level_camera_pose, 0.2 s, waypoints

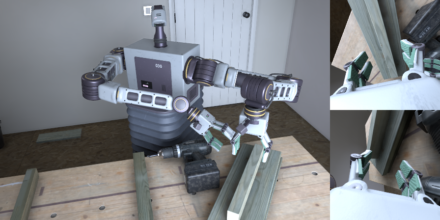R 203 694 966, 73 57 -38, -51 82 26, 74. L 250 603 768, 0 100 0, -88 0 47, 85. Camera 798, -3 49 87, 100 6 0
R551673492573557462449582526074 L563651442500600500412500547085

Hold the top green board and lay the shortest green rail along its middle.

R550672492573557463449582527077 L563650442500600500412500547085
